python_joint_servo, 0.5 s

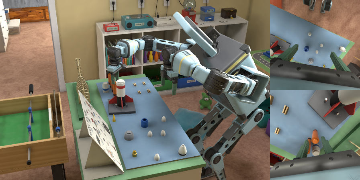R joints 131 54 -92 78 93 -93 76, 595 -410 125, 0 0 -100, 79 61 0, 42. L joints 148 21 -87 100 -67 97 -99, 455 45 261, 0 0 -100, 0 100 0, 110. Torso joints 279. Base. Camera 1272 1357 1096, -37 -79 -48, -91 42 0
right.servo_j([2.280, 0.946, -1.606, 1.357, 1.617, -1.630, 1.325])
right.gripper.move(0.042)
left.servo_j([2.577, 0.359, -1.516, 1.741, -1.170, 1.692, -1.725])
left.gripper.move(0.110)
torso.move(0.279)
base.move(0.000, 0.000, 0.000)

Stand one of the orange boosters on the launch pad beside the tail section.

right.servo_j([2.250, 0.950, -1.607, 1.364, 1.605, -1.600, 1.327])
